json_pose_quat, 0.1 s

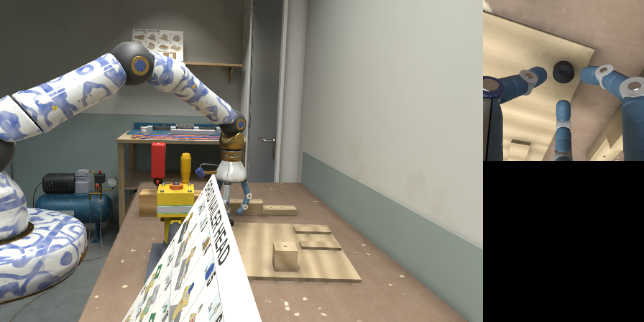R 567 293 54, 0 1 -100, 32 95 1, 42, tips 0 -29 147, 25 14 147, -25 14 147. Base. Camera 444 -790 400, 14 97 -18, 99 -13 3
{"arm": {"position": [0.567, 0.293, 0.054], "rotation": [0.002, -0.165, -0.986, -0.003], "gripper": 0.042, "thumb": [0.000, -0.029, 0.147], "index": [0.025, 0.014, 0.147], "middle": [-0.025, 0.014, 0.147]}, "base": [0.000, 0.000, 0.000]}

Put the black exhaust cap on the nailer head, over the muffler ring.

{"arm": {"position": [0.567, 0.292, 0.053], "rotation": [0.000, -0.165, -0.986, -0.005], "thumb": [0.000, -0.028, 0.147]}}
